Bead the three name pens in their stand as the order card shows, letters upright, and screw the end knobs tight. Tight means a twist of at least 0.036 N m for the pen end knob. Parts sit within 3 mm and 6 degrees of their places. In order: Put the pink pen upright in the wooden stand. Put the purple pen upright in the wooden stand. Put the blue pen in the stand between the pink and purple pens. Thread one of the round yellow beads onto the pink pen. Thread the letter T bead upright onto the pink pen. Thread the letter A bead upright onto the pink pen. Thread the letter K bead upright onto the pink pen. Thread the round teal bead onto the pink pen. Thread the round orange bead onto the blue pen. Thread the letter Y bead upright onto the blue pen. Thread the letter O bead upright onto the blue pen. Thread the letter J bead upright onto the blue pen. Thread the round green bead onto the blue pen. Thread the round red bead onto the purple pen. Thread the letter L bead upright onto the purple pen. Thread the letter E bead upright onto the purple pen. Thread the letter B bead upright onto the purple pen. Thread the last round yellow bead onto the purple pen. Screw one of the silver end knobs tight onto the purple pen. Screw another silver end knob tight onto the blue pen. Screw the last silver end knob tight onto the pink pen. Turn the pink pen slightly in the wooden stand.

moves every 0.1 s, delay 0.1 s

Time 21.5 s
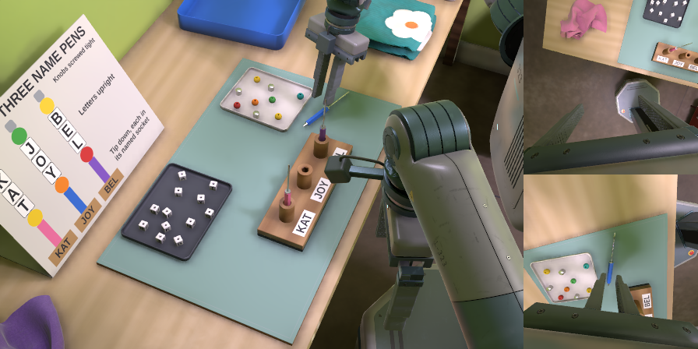C550 R529760524483597482571499429023e584674606 L539693371500600500503500600128e567646294

hold
hold
hold
hold
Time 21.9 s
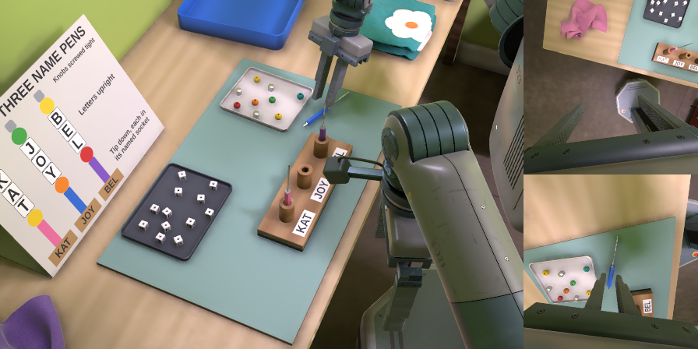C550 R529761525482597482571500430023e585675607 L538693371500600500503500600128e566647294

hold
hold
R501500499
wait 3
R502508499
R502517499e496512500
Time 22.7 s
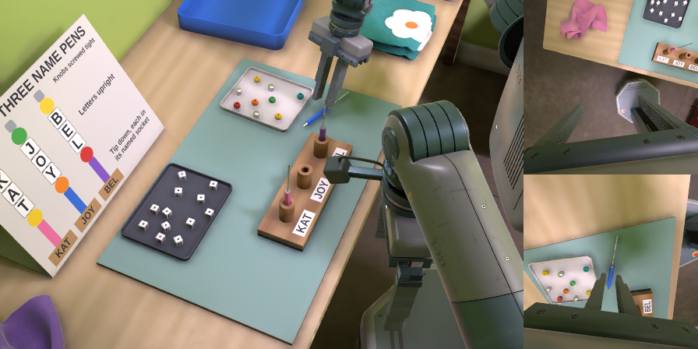C550 R529762525482597482571500430023e585675606 L538693371500600500503500600128e566647294

R502522500
R501520500
R501513500
R501507499
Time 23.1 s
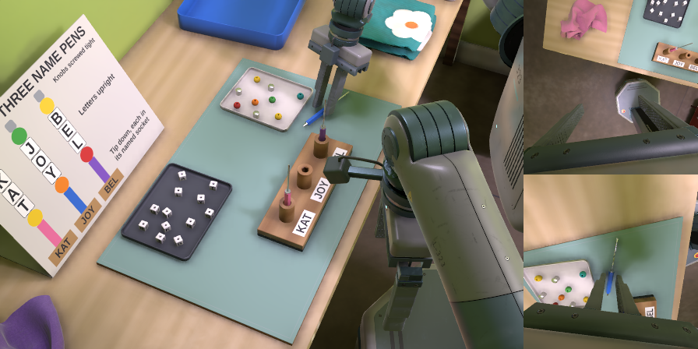C550 R529769525482597482571500430023e584679606 L538693371500600500503500600128e566646294

R501503500
R501501500
hold
R501499500500500500486
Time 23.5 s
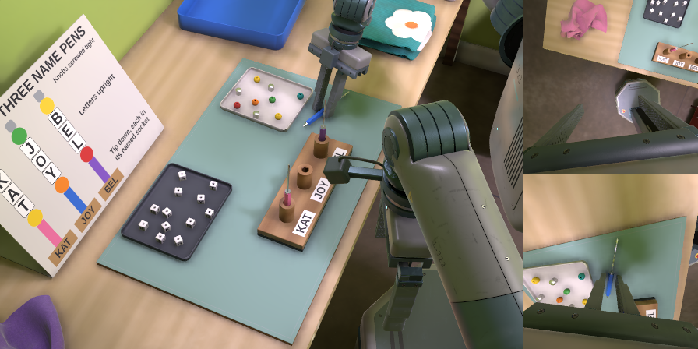C550 R529770525482597482571500430023e584680606 L538693371500600500503500600128e566646294

hold
R501500499
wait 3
R501486499
R501471498500501499500
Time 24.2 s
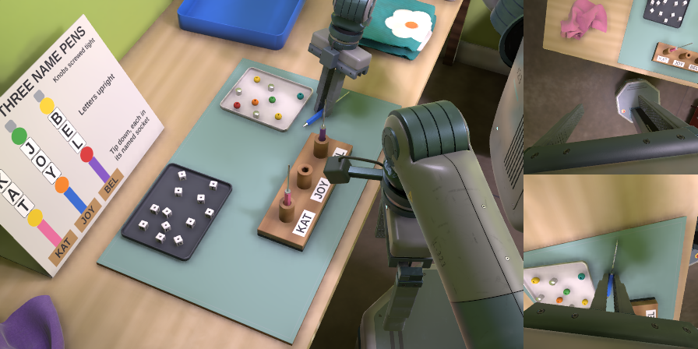C550 R529770525482597482571500430012e584679606 L538693371500600500503500600128e566646294

R501450495499506492500
R502437490499513483500e479469492
R500431483498519474500e460460482
R500432476497524468500e450454474
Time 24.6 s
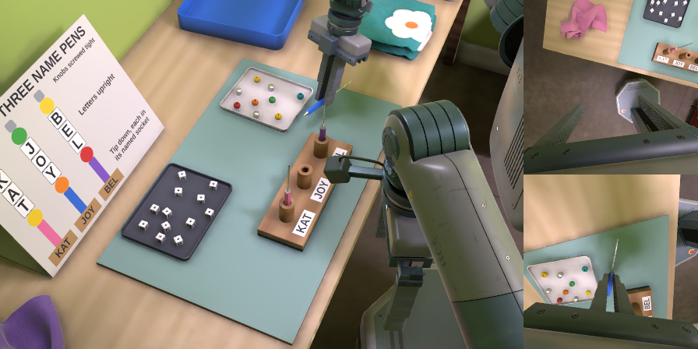C550 R529755523490598482565493425012e580672605 L539693371500600500503500600128e566646294

R498436468497526465500
R497441463497527464500
R496448458497527463500
R494455454497528463500
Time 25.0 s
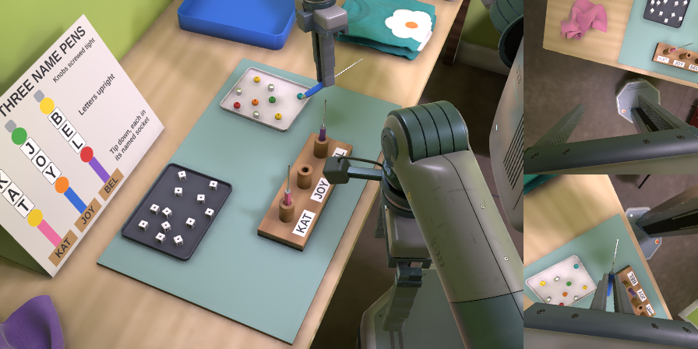C550 R528736514520595478535472411012e563660595 L538693371500600500503500600128e566646294

R492463451497528463500
R490470450497528464500
R489477449497528464500e457502467
R488484449496528464500e462509471
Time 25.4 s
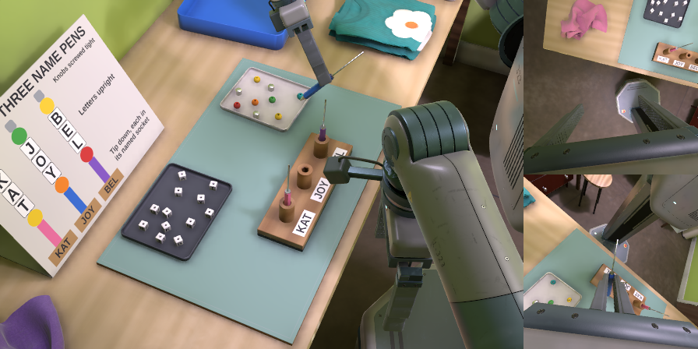C550 R526724499548581465493463407012e549657584 L538693371500600500503500600128e566646294

R488491450496528464500
R487497453496528464500
R487505456497528464500
R488511460497528465500
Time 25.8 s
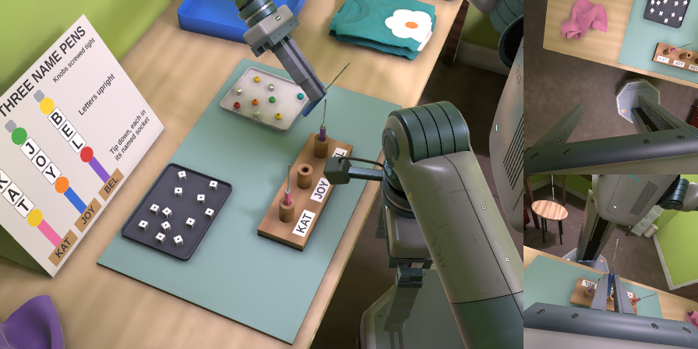C550 R522721483562557446453472417012e539663577 L538693371500600500503500600128e567646294

R489519465497528465500
R490525471497526467500
R492531479497520475500
R495532487e493529495
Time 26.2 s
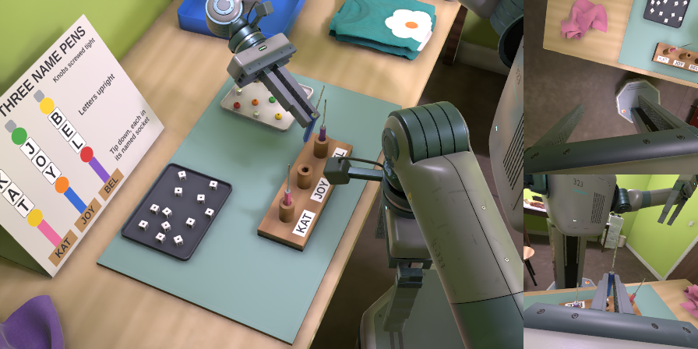C550 R518727472560532427424494435012e536676575 L538693371500600500503500600128e567646294

R498525493e494518495 Le500498501
R500515497
R501505499500501500500
hold
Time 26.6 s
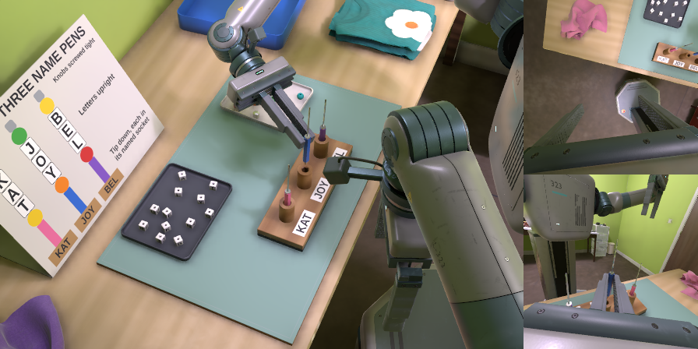C550 R517735469557526422419500441012e534680574 L538693371500600500503500600128e567646294

hold
hold
R500508502
R500515503
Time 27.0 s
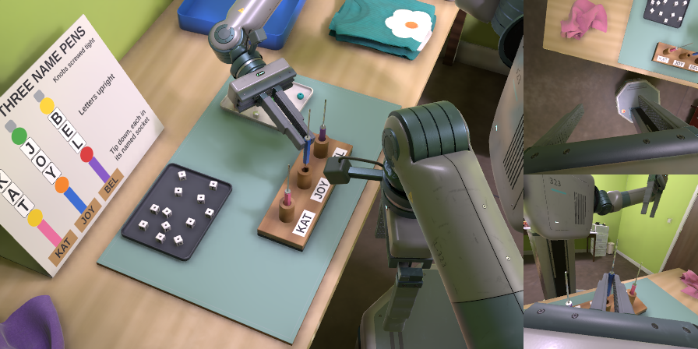C550 R517736469557526422419500441012e534680575 L538693371500600500503500600128e567646294

R501521503
R501522502
R501525500
R501527500
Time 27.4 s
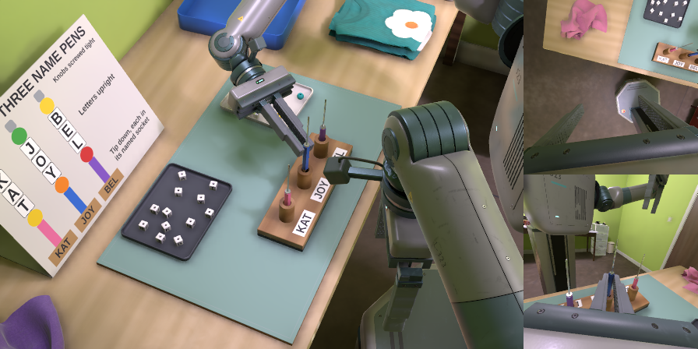C550 R517743470557526422419500441012e534684574 L538693371500600500503500600128e567646294

R501525500
R501519500
R501511501
hold
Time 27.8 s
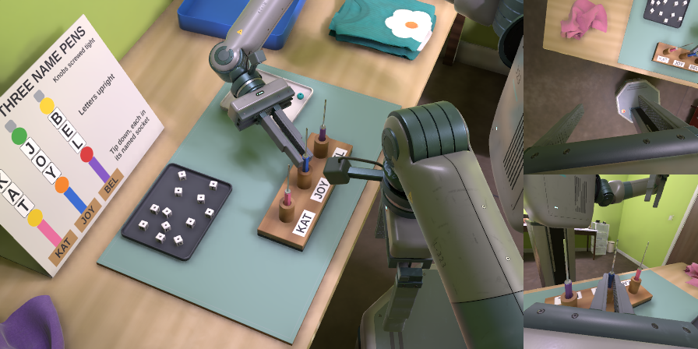C550 R517750470557526422419500441012e533689572 L538693371500600500503500600128e567646294

hold
hold
hold
R501501501501501500514
hold
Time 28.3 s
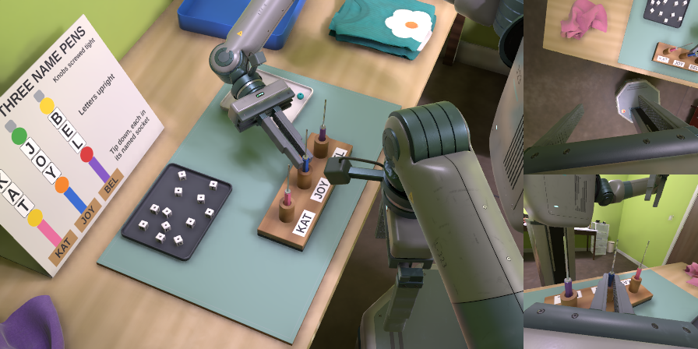C550 R517750470557525422419500441013e533689572 L538693371500600500503500600128e567646294

R501500500
hold
R498496504
R492491513
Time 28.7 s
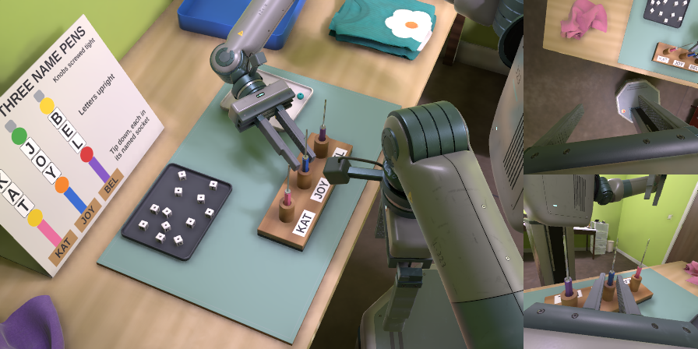C550 R517750470556526421419500442026e533689573 L538693371500600500503500600128e567646294

R490488518501495501500
R493490517503487503500
R499494515506477506500e472483466
R502498515508467509500
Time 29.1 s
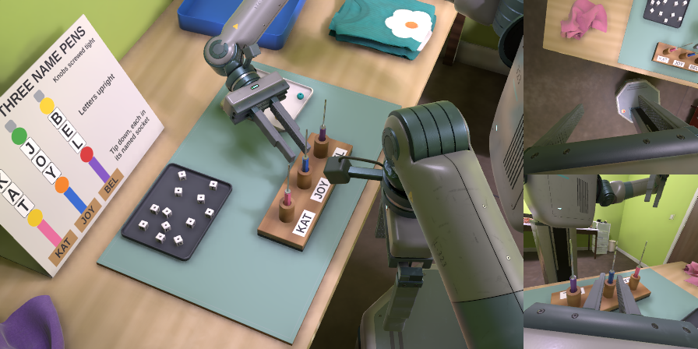C550 R514747475561528426423500436026e530686570 L538693371500600500503500600128e567646294

R503499518509460511500
R503500521509457513500
R502500524508455514500
R500501526506455515500
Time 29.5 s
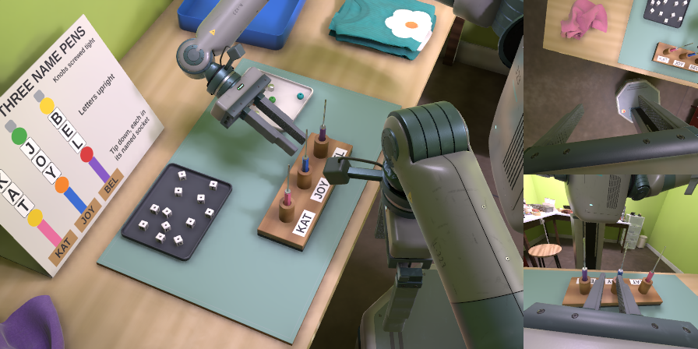C550 R515747480581542458454499411026e520679553 L538693371500600500503500600128e567646294

R498501528504454516500e479478451
R496502529502454516500
R495502530501454517500
R494503529499454516500
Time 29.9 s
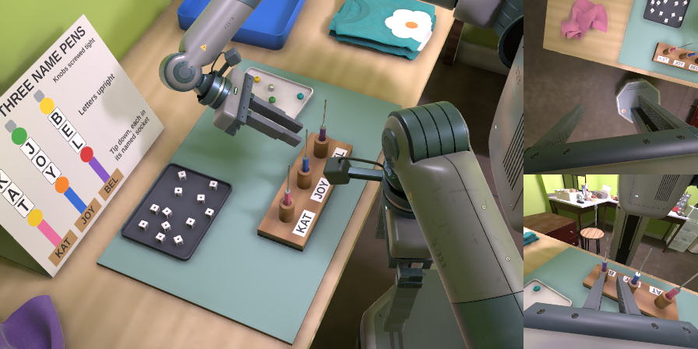C550 R514748489582557501502499400026e515672540 L538693371500600500503500600128e567646294

R493503529496454516500
R492504528494454515500
R490504528492455514500e505477503
R490505527491455513500
